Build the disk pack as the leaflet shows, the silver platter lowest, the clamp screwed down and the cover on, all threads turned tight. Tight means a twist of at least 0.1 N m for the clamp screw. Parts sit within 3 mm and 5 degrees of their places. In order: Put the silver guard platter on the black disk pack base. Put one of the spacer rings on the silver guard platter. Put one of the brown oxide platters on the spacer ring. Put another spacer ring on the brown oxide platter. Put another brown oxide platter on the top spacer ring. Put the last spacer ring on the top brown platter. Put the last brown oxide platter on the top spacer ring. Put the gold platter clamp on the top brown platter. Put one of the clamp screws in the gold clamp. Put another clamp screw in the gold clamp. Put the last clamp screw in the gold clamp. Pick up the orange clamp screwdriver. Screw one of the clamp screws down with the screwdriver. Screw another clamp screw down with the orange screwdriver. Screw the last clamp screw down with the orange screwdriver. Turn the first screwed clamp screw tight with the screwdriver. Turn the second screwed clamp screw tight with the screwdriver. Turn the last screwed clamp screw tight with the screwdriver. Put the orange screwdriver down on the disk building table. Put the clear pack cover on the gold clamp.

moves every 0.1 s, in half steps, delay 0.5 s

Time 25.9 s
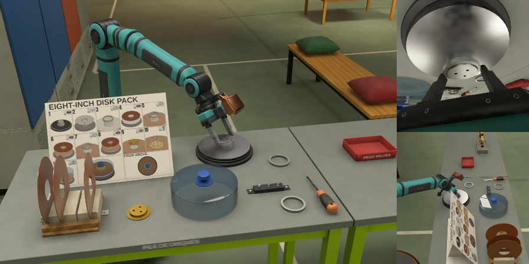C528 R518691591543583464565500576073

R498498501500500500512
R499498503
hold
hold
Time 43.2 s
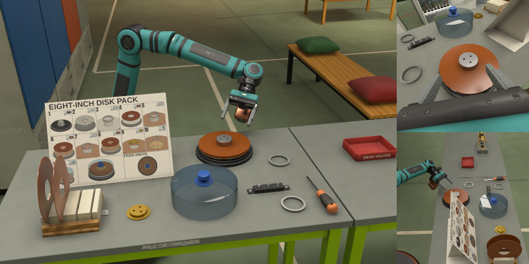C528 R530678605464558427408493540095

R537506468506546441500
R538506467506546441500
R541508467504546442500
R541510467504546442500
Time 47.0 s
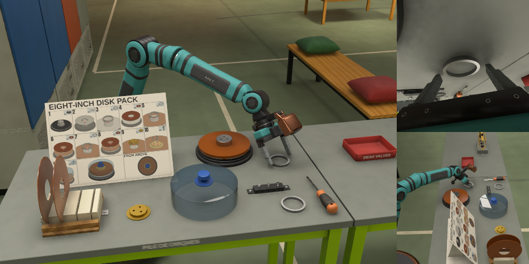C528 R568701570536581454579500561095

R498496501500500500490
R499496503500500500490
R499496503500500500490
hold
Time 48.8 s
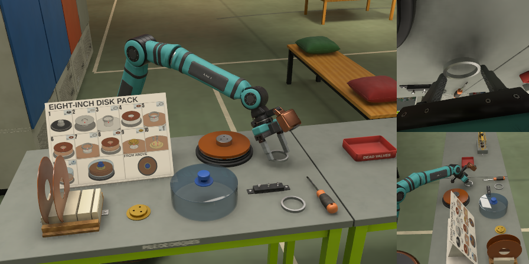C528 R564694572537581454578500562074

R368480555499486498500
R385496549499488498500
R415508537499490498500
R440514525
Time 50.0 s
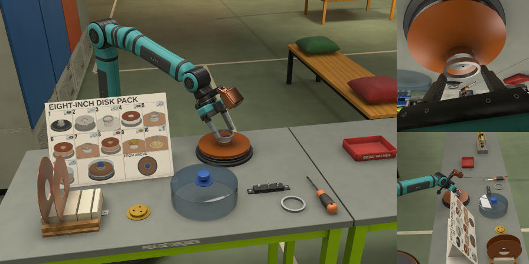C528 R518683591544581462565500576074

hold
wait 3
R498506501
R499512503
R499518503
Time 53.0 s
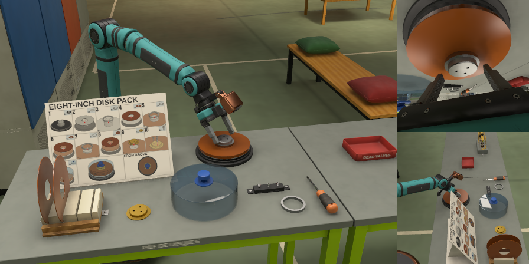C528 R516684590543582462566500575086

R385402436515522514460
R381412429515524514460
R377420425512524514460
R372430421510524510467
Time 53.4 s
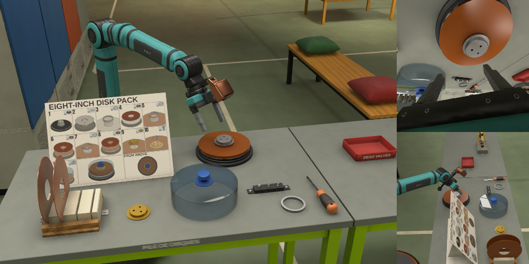C528 R503667583535587466572499570086

R370440418509524508500
R367452417506522506500
R366460415503522505500
R362470415499520503500
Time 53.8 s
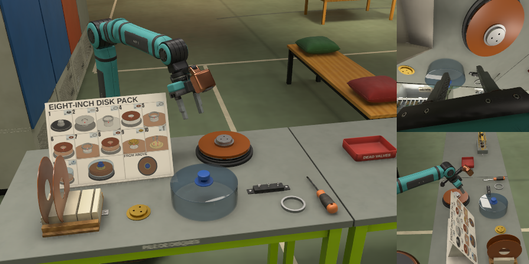C528 R484652572525592470580498560042

R358476417496520500500
R355486419493520499500
R354492422490520499500
R352498423487522498500
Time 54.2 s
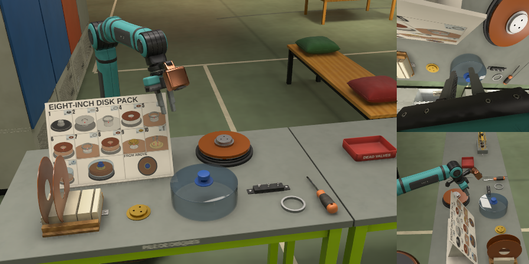C528 R463644559518594472587498550026

R352504423486522496500
R352508423485522497500
R352512423482522497500
R353518425480522498500
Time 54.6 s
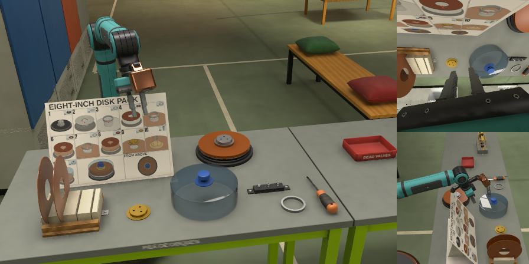C528 R440641546515593468592499540026

R357524427478524498500
R374528432480522498500
R392532440480518498500
R420530453483514498500
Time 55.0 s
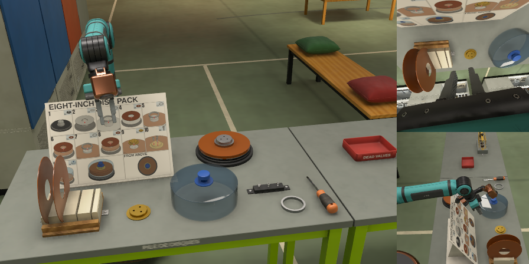C528 R417642533513590459596499529026

R444524467
R471516482491506500500
hold
hold
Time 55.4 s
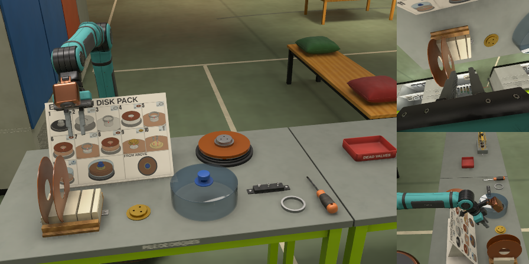C528 R394647521509585448599499516026

hold
R498498501500500500500
hold
R496502498
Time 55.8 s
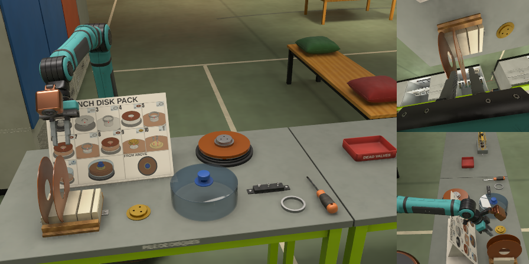C528 R389650517508582444599500513026

R495512491
R495524482
R495536475
R498540471
R500538475
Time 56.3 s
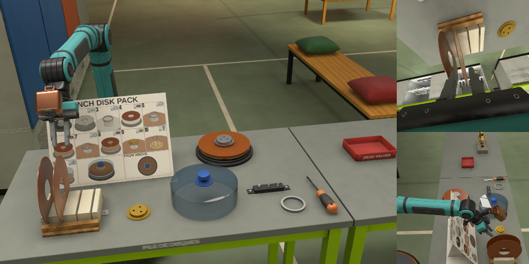C528 R389650517507582443599500513026

R501528481
hold
hold
hold
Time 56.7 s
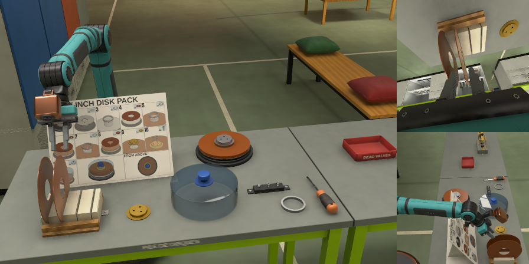C528 R388654514507582444599500513026

R499496503500500500474
hold
hold
hold
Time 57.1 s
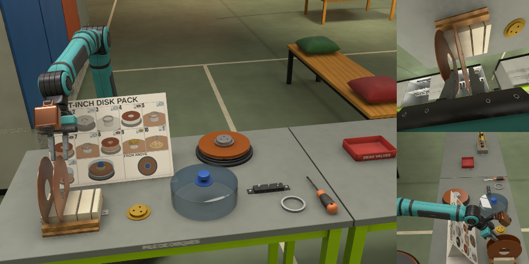C528 R388659511507582444599500513026

R499496503
R499488503
R499474503
R499452503
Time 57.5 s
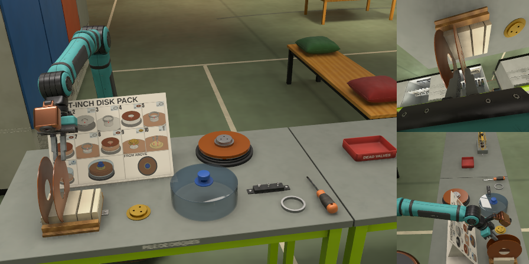C528 R388659511507582444599500513001

R499432503
R499410503
R499398503
R499396503
R499406503
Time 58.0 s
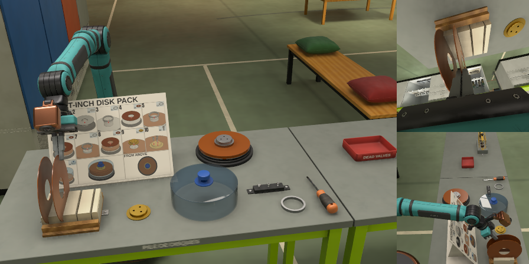C528 R388656511507582444599500513001

R499428503
R501448502
R501470502
hold
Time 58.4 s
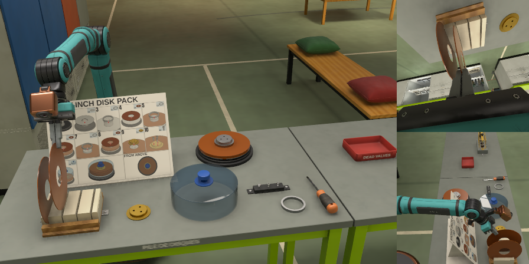C528 R388641511507582444599500513001

hold
R498496501
hold
hold
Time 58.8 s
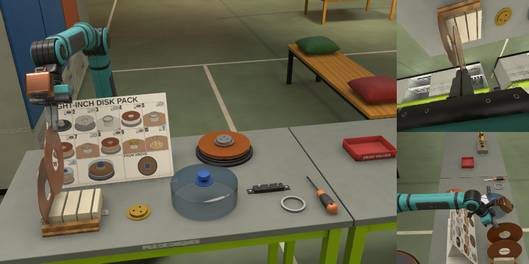C528 R388632511507582444599500513001

R505492509498494504500
R513486515497488511500
R528476525498476520500
R543470535497466527500
R557468543496454537500
R569470553496448541500
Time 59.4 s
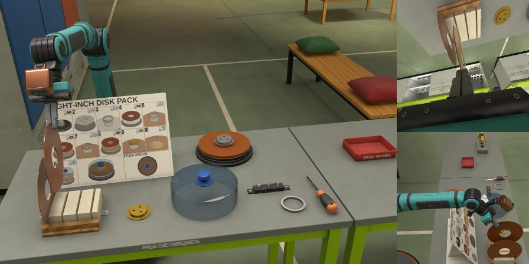C528 R388631511507582444599500513001

R574474557496444546500
R578480559496442546500
R578484559496440546500
R580486563496440546500
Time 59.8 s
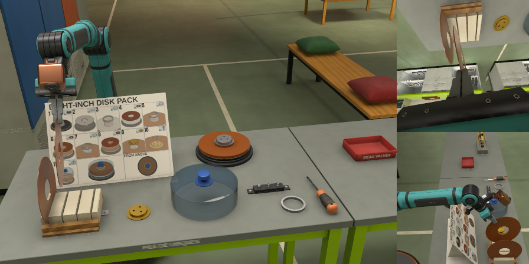C528 R396627516505582444593517533001

R580492563496442546500
R581492565496442546500
R582494566496442546500
R583498565496442546500
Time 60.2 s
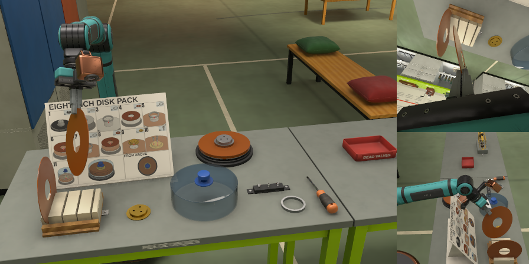C528 R407625524502582443573537557001

R584500567496442546500
R584502567497442548500
R584502567497444548500
R584506567497444548500
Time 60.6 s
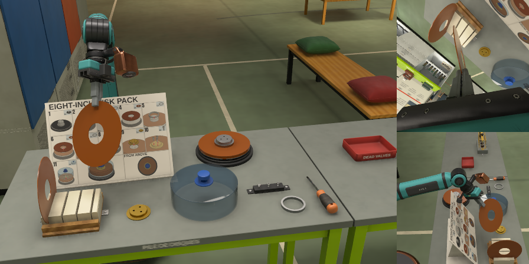C528 R420624534499582442539554575001

R583510565496444549500
R582512566496444550500
R582514566496446550500
R582518566495446551500
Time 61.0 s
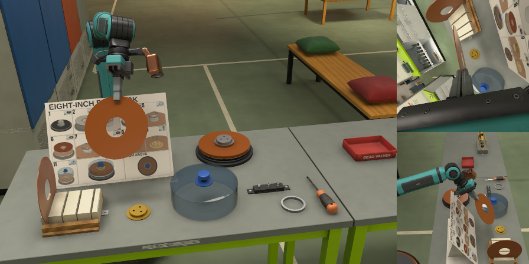C528 R434624544496580440497560580001

R581522565495448551500
R576524565494448554500
R575528563494450554500
R572532562492450555500
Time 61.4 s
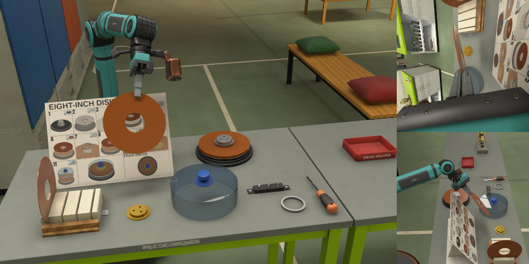C528 R450627556492577436452553570001

R572536562491452556500
R570538562489452557500
R570540562489454557500
R567542561489454557500
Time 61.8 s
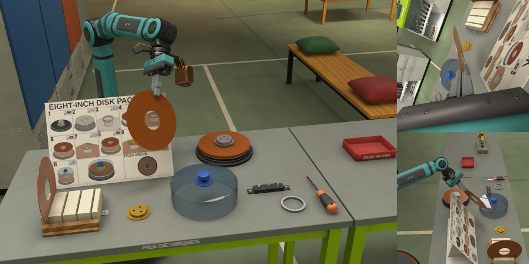C528 R461631564489572432424538552001

R566544559487456558500
R563548558485458559500
R561550559484460560500
R560552560485460562500
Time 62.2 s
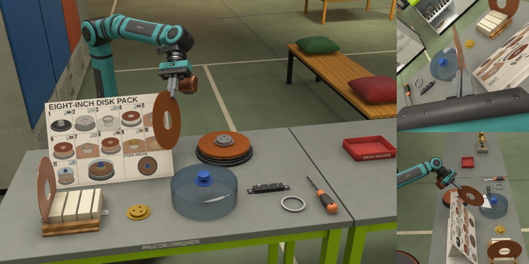C528 R473638574486564425404511527001

R559552559485462562500
R558552557485462562500
R557554555482464561500
R554556554480464562500
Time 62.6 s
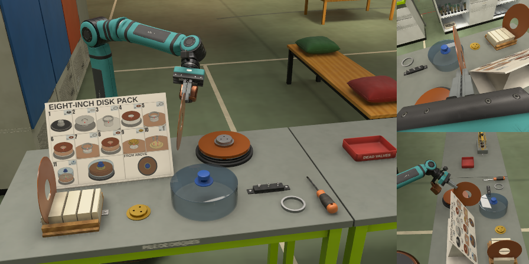C528 R484646583486554417402480504001

R552558555478466563500
R551558554478466563500
R550560555478466563500
R548562551478466563500
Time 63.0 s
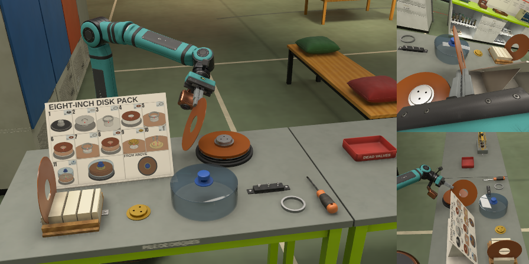C528 R494655592488541410417446487001

R547566549476468562500
R544566549476468562500
R539566544475470558500
R533562538479474551500
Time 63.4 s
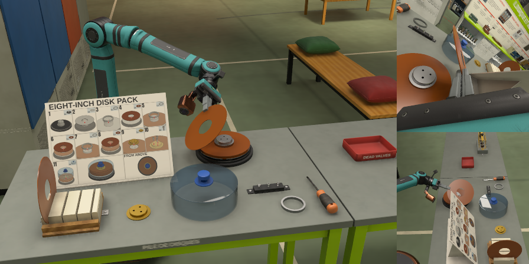C528 R502664600494527404444419481001

R526552529483480539500
R517538522488486528500
R508520514493492516500
hold
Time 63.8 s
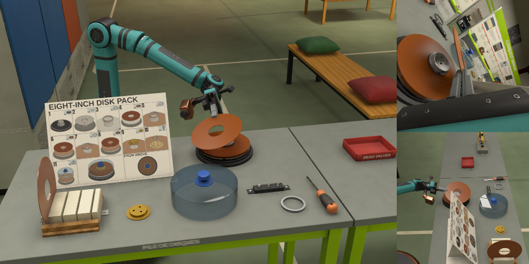C528 R510676608505514401480403485001

hold
hold
hold
R500502500
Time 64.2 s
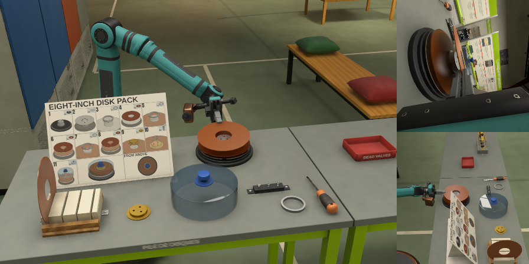C528 R514683612512508401500400491001

R500508500
R500512500
R499512503
R499508505
R498504508497500499500
R498504508496500500500
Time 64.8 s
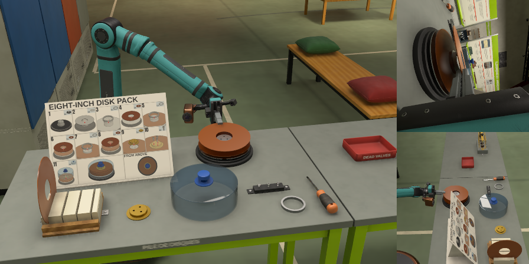C528 R514684612513508401501400492001

R499508505493500499500
R499512503493500499500
R499514503493500499500
R500512500
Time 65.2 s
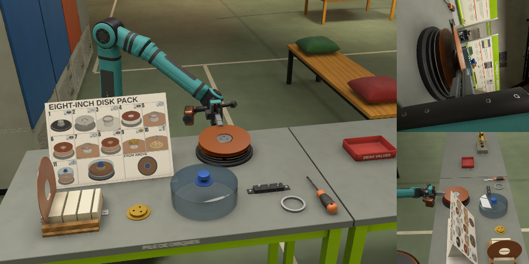C528 R514686612513508401501400492001

R500506500
R500502500
hold
hold
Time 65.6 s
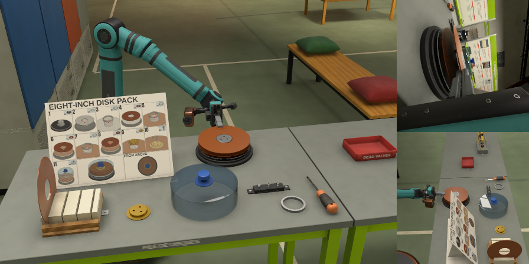C528 R514688613512505401501400495001

hold
R498498501500498500510
R498498501500498500507
hold
